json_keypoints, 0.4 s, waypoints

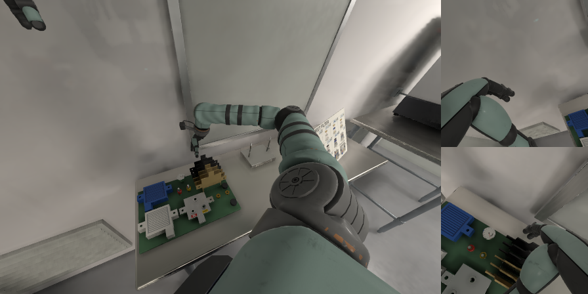R 455 -314 236, -32 47 -82, 77 -38 -52, 81, tips 12 -31 89, 18 110 90, 3 110 91. L 424 -76 688, 0 0 -100, -100 0 0, 81, tips 13 10 103, 18 -89 104, 3 -90 105. Base. Head -46 41. Camera 53 -65 692, 52 -54 -66, -72 -70 0
{"right": {"points": [493.5, -369.5, 335.1, 416.0, -294.7, 262.2, 493.5, -332.5, 210.4], "thumb": [12.3, -31.3, 88.9], "index": [17.7, 110.0, 89.7], "middle": [3.3, 110.3, 91.0]}, "left": {"points": [424.8, -76.4, 808.1, 374.2, -76.2, 688.2, 474.8, -76.1, 688.0], "thumb": [12.7, 10.3, 103.3], "index": [17.8, -89.0, 104.3], "middle": [3.4, -89.5, 105.3]}, "base": [0.0, 0.0, 0.000], "head": [-0.798, 0.721]}

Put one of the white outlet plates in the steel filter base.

{"right": {"points": [483.1, -189.5, 245.1, 406.0, -135.7, 155.1, 484.2, -184.8, 115.1], "thumb": [12.2, -31.5, 88.8], "index": [17.7, 110.3, 89.3]}, "left": {"points": [423.8, -75.3, 808.1, 373.2, -75.3, 688.2, 473.8, -75.2, 687.9]}, "base": [0.0, -0.1, 0.000]}
